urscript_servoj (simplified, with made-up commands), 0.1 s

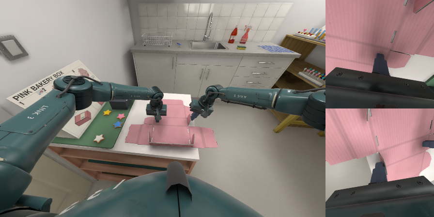R joints 88 30 -111 75 -73 54 -143, 551 -122 50, 6 30 -95, -4 95 30, 0. L joints 85 16 -112 70 -90 64 -122, 545 85 15, 8 0 -100, -4 100 0, 0. Torso joints 397. Base. Head 6 43. Camera 110 8 530, 72 7 -69, 10 -100 0
right: servoj([1.5350, 0.5230, -1.9316, 1.3108, -1.2818, 0.9466, -2.4976])
right: rq_move(255)
left: servoj([1.4899, 0.2761, -1.9579, 1.2179, -1.5721, 1.1177, -2.1303])
left: rq_move(255)
set_torso([0.397])
set_base([0.000, 0.000, 0.0000])
set_head([0.0997, 0.7579])

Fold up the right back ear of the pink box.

right: servoj([1.5695, 0.3983, -1.9856, 1.2768, -1.3526, 0.9938, -2.3662])
left: servoj([1.4722, 0.2677, -1.9619, 1.2026, -1.5737, 1.1043, -2.1359])
set_base([0.000, 0.000, -0.0004])
